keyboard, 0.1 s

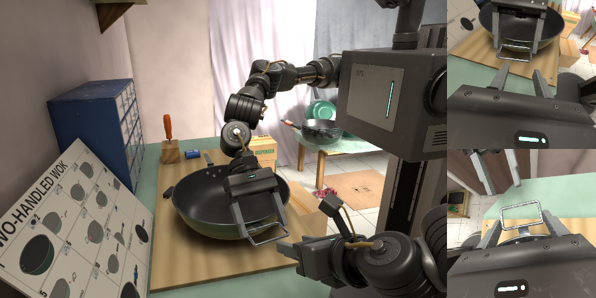R 68 374 489, 24 74 -63, -93 0 -36, 85. L 119 366 421, -38 46 80, 92 13 37, 49. Base. Camera 475, -2 36 93, 100 5 0

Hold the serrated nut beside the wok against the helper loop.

R> x10 L> d7 w1 k4 j1 x29
